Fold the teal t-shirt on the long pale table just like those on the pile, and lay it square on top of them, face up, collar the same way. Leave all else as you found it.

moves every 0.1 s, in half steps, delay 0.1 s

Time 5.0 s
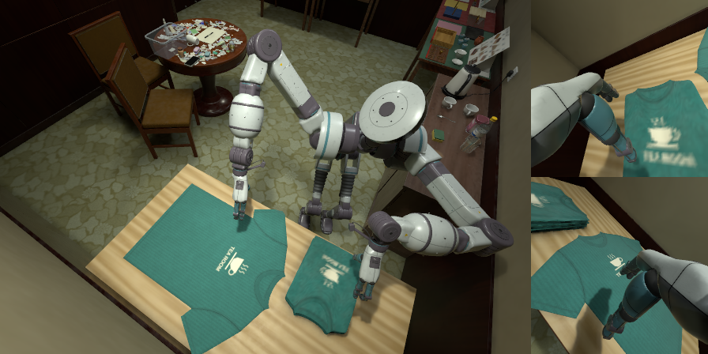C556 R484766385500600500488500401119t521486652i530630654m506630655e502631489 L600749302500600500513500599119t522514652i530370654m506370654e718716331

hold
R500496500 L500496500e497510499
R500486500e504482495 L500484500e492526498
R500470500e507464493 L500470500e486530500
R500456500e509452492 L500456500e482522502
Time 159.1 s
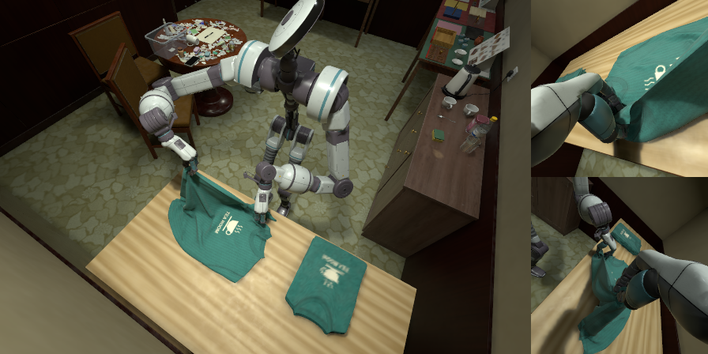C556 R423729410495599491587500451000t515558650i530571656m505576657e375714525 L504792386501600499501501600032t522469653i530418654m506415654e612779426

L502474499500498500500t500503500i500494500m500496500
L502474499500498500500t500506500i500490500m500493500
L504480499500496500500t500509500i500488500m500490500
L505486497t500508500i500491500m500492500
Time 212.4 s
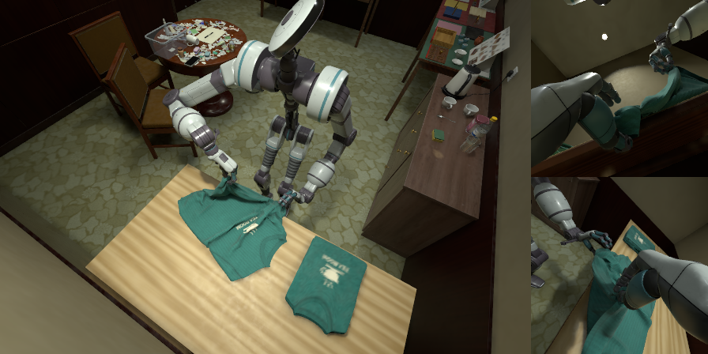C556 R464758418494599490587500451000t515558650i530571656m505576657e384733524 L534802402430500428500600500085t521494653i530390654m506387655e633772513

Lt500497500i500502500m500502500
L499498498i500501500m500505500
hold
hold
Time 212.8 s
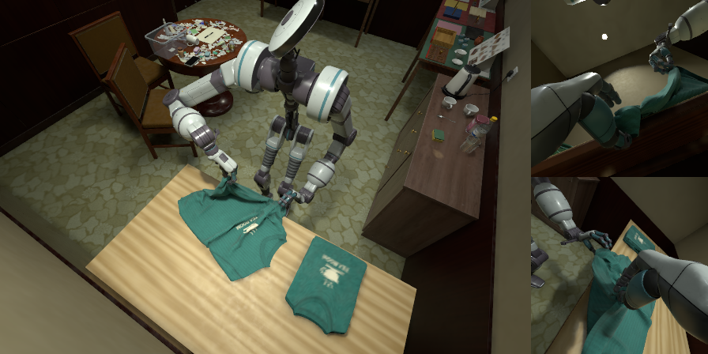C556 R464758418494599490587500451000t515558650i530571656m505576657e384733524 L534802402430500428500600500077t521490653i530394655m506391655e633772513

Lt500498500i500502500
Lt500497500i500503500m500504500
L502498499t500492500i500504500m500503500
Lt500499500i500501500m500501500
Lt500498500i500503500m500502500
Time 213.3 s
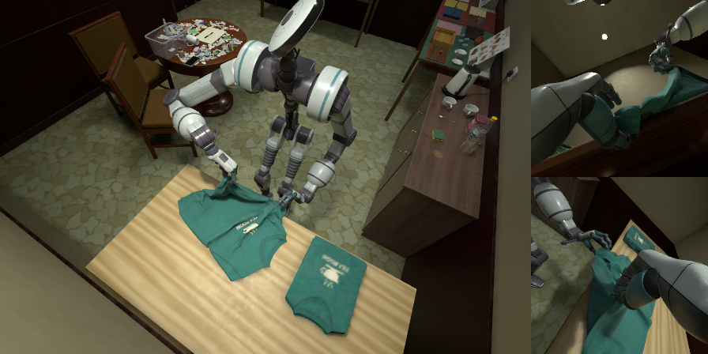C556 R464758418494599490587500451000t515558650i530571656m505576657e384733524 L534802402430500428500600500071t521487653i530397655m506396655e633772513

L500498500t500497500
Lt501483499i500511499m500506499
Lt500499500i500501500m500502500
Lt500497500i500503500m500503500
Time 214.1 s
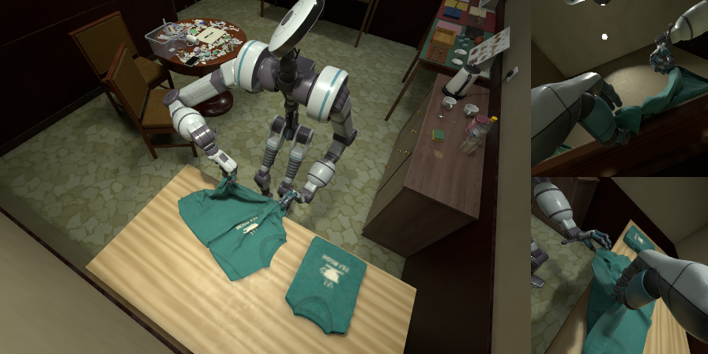C556 R464758418494599490587500451000t515558650i530571656m505576657e384733524 L534802402430500428500600500058t521480653i530403654m506402654e633772513

L500498500t500496500i500505500
L500498500t500496500i500504500m500505500
Lt500499500i500501500m500501500
Lt501490499i500506499m500503499
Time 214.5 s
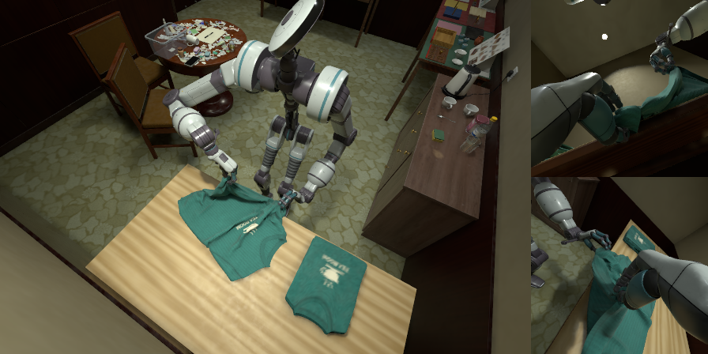C556 R464758418494599490587500451000t515558650i530571656m505576657e384733524 L534801402430500428500600500049t521477653i530408655m506407654e633772513

Lt500499500i500501500m500502500
Lt500496500i500503500
L499498498t499502501i500499501m500499501
Lt499499500i500502500m500502500
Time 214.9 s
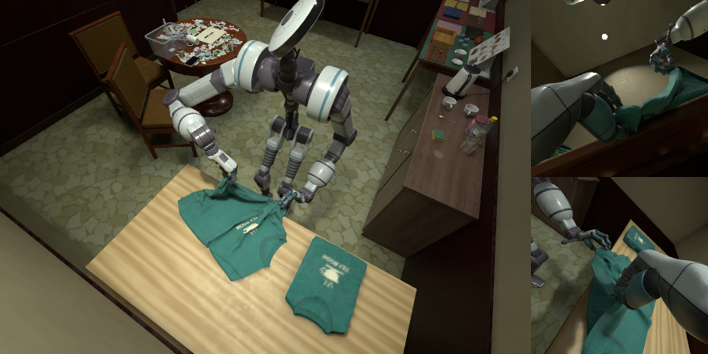C556 R464758418494599490587500451000t515558650i530571656m505576657e384733524 L534801402430500428500600500042t522472653i530411654m506409654e633772513

Lt500494499i500504499
Lt500499500i500501500m500501500
Lt500497500i500503500m500503500
L500498500t500498500i500503500m500505500
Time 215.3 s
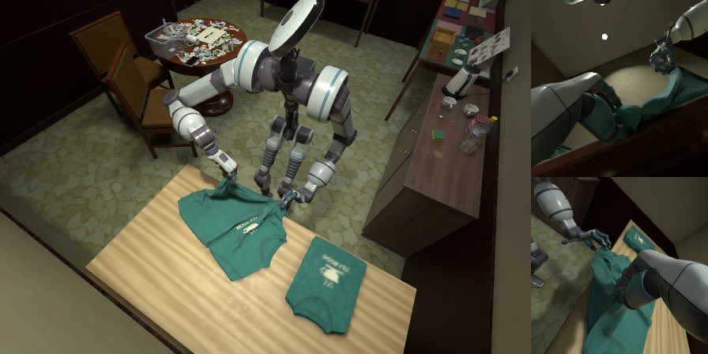C556 R464758418494599490587500451000t515558650i530571656m505576657e384733524 L534801401430500428500600500036t522469653i530414654m506411654e633772513

Lt500496500i500504500
L502496499i500504500m500505500
Li500501500m500501500
Lt501484496i500510497m500505498
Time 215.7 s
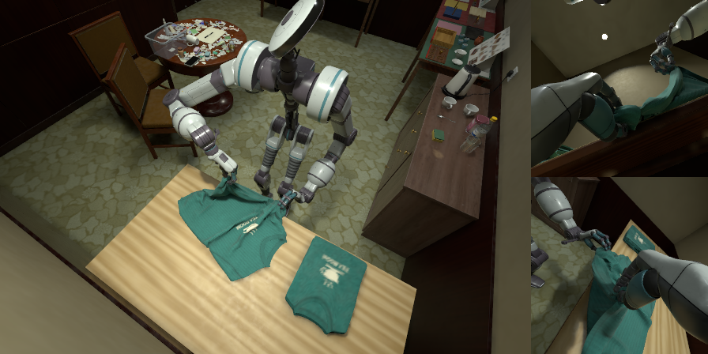C556 R464758418494599490587500451000t515558650i530571656m505576657e384733524 L534800401430500428500600500030t522467653i530417654m506416654e633772513

Lt503472491i500517495m500509497
Lt503471490i500518494m500510497
Lt503477491i500516495m500509498
Lt502479491i499516494m500508498
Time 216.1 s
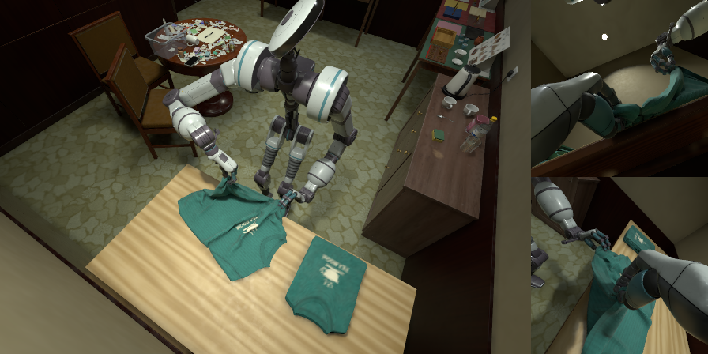C556 R464758418494599490587500451000t515558650i530571656m505576657e384733524 L534800401430500428500600500005t523450649i530427652m506424652e633772513

L499498498t503477490i499518494m500508498
Lt503476489i499520493m500508498
L499496498t503474489i500521492
Lt503473488i499523491m501508497
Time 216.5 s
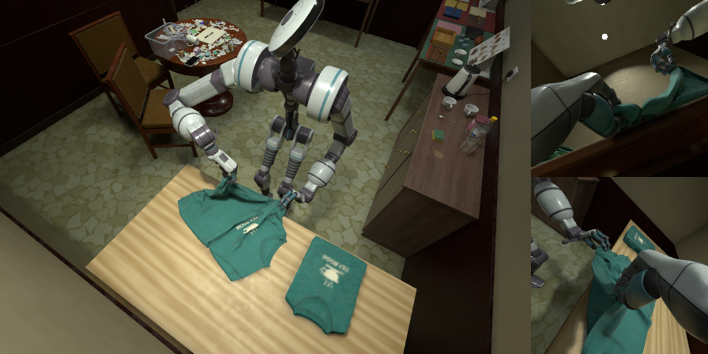C556 R464758418494599490587500451000t515558650i530571656m505576657e384733524 L534800401430500428500600500002t523450650i530427653m506429652e633772513

L500498500t503472487i499523491m501508497
Lt503472487i499524491
L500498500m500508497
Lt503471487i499525490m500508497
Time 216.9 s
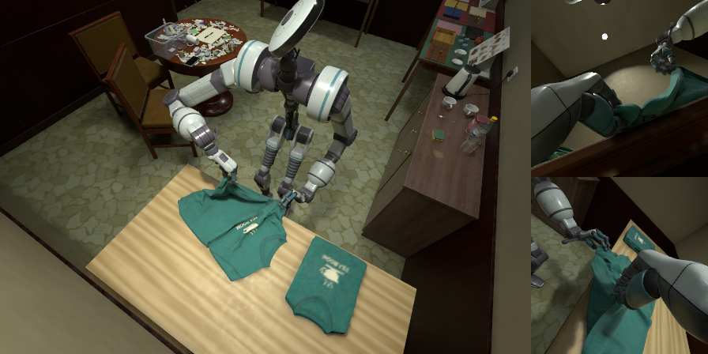C556 R464758418494599490587500451000t515558650i530571656m505576657e384733524 L534800401430500428500600500001t523450650i530427654m506430652e633772513

Lt503470486m500509496
Li497525489
Lt503470486m501509496
hold
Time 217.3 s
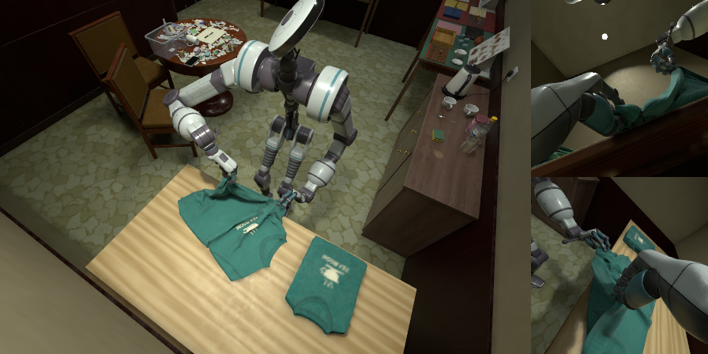C556 R464758418494599490587500451000t515558650i530571656m505576657e384733524 L534799401430500428500600500000t522448650i535429654m506432652e633772513

hold
Lt504471486
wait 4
L501498502
hold
L505498504
L506498505
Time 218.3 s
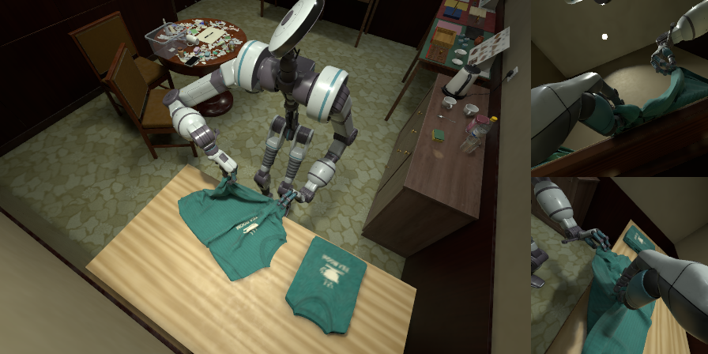C556 R464758418494599490587500451000t515558650i530571656m505576657e384733524 L534799401430500428500600500000t522448650i535429654m506432652e634771513

L507496507
L507494507
L507494507
L508494509
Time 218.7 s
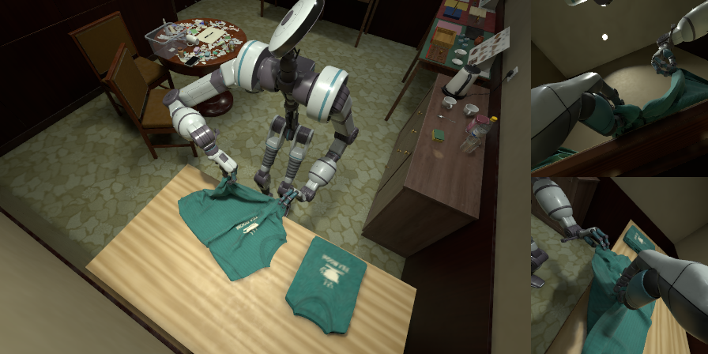C556 R464758418494599490587500451000t515558650i530571656m505576657e384733524 L536798403430500428500600500000t522448650i535429654m506432652e635770515

L510494510
L511496509
L511496509m500509496
L511494509
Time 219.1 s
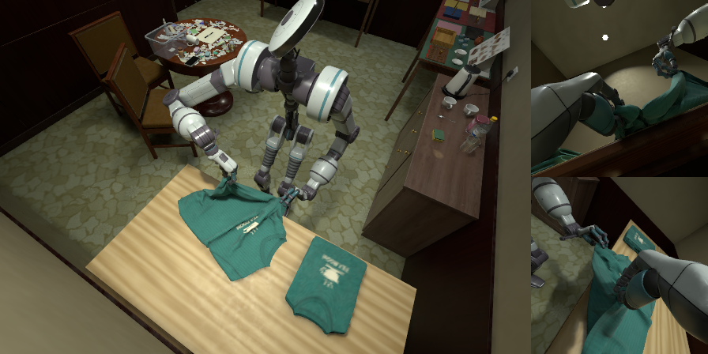C556 R464758418494599490587500451000t515558650i530571656m505576657e384733524 L537797404430500428500600500000t522448650i535429654m506432652e636769516

L510494510i494525489
L510494510
L511494512t504471486m501509496
L512494514i490518492m501510496
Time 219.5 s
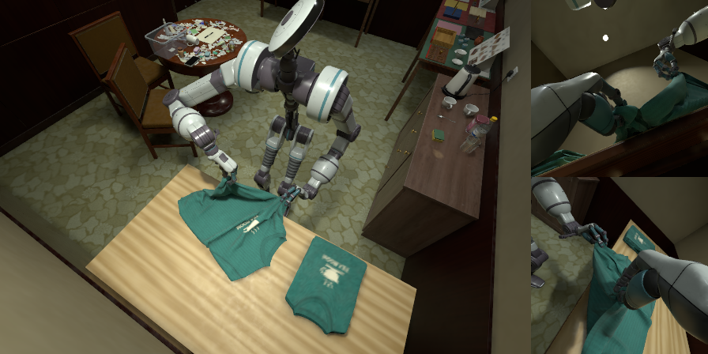C556 R464758418494599490587500451000t515558650i530571656m505576657e384733524 L539796406430500428500600500000t520447650i540435653m506432653e638767517

L512494514t506471486
L512492514i491518492m501511495
L513492515i495522490m501512494
L514492517t509471486m501513493
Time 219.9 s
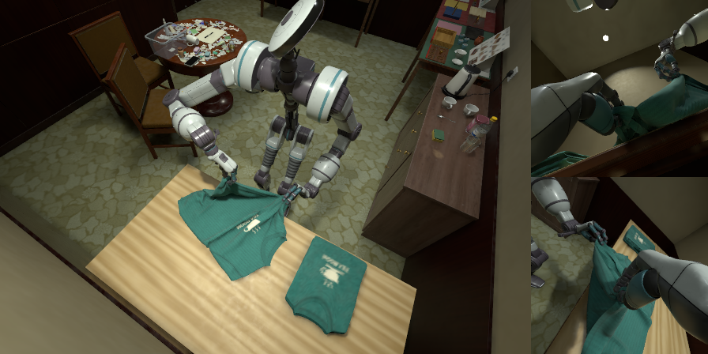C556 R463758417494599490587500451000t515558650i530571656m505576657e384733524 L541795407430500429500600500000t517446650i534433654m505430655e639766519

L514492517t509470486i495523489
L515492519m502514493
L515492519
L516492520t510468485i496523489
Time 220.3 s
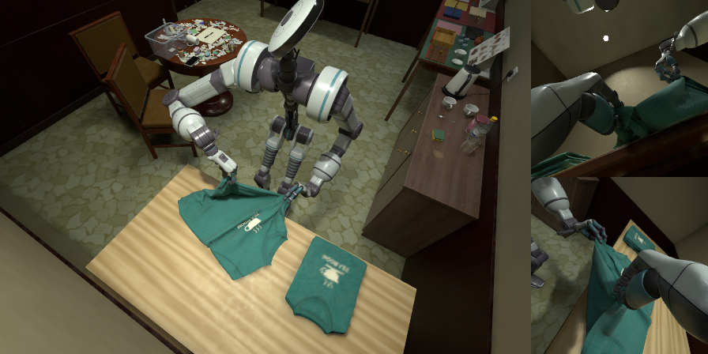C556 R463758417494599491587500451000t515558650i530571656m505576657e384733524 L542794409430501429500600500000t516447650i533434654m505430655e641764520

L514492517t510468485m501514493
L512492518
L511492517
L512492518t511467484i497524488m501515492
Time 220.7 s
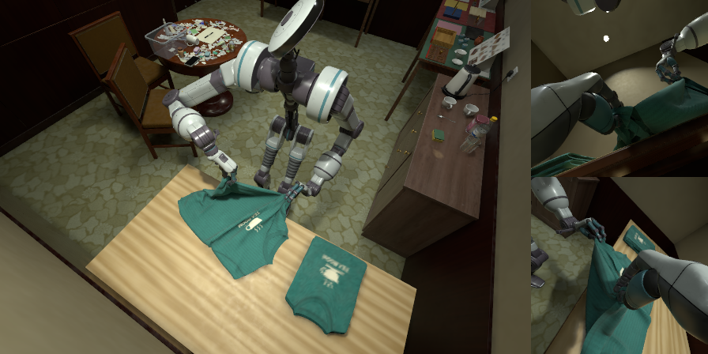C556 R463758417495599491587500451000t515558650i530571656m505576657e384733524 L543794410430501429500600501000t515447651i532434654m506430655e642763521

hold
hold
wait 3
L511496517
L512496518t511466484
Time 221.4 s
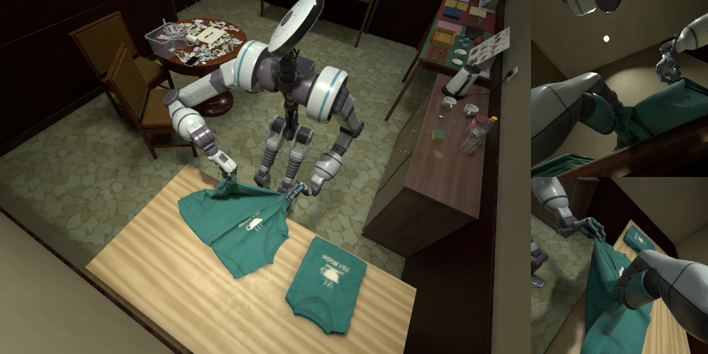C556 R463758417495599491587500451000t515558650i530571656m505576657e384733524 L544794410430501429500600501000t515448651i531434654m506431655e642762521

L514494520
L515494521498498501500
L517494525
L518494526
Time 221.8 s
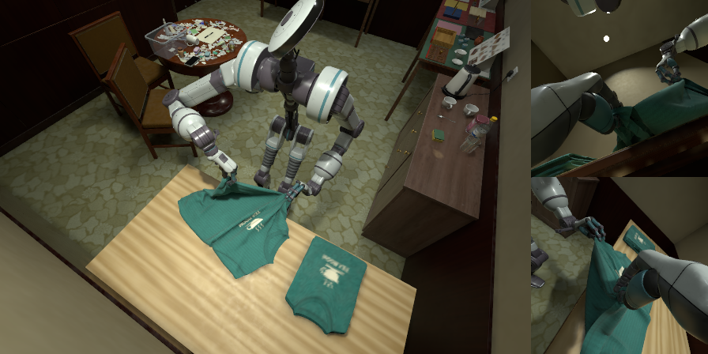C556 R463758417495599491587500451000t515558650i530571656m505576657e384733524 L544794411430501429500600501000t514448651i530434654m506431656e642762522

L518494526i498524488
L520494525m501515492
L520494525498498501500t512464483
L518494526
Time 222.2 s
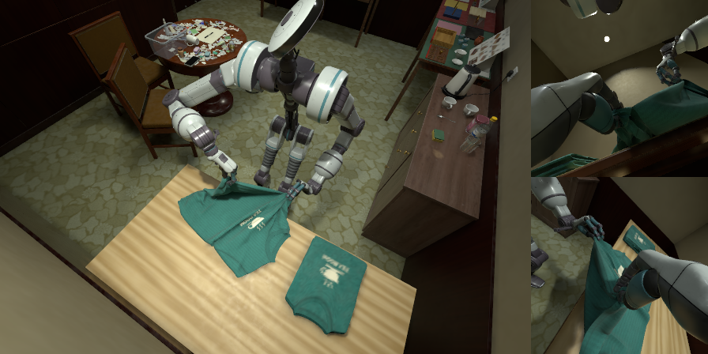C556 R463758417495599491587500451000t515558650i530571656m505576657e384733524 L545793412430501429500600501000t514450652i531436653m506431656e643761523

L518494526t512462482
L519494528
L520494530m500515492
L520494530
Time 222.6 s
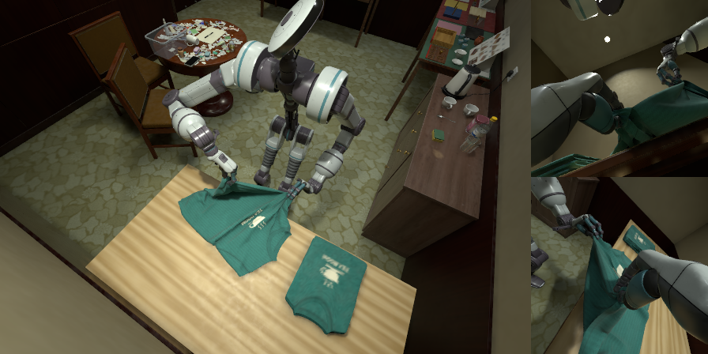C556 R463758417495599491587500451000t515558650i530571656m505576657e384733524 L547793414430501428500600501000t514451652i531437653m506432655e644759524

L519494528
L518494526i498521489
Li498521490
Lt512459481
